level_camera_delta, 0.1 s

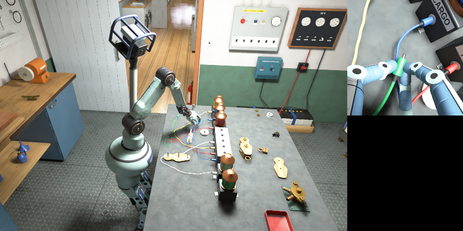R 214 1135 1564, 57 76 33, 52 -3 -85, 6, tips 0 -23 145, 7 1 148, -3 2 146. Base. Camera 1196, 1 57 82, 100 -1 0

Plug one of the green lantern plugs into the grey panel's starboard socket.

R522498452498521501514t500519491i471486477m525485479 B500500500
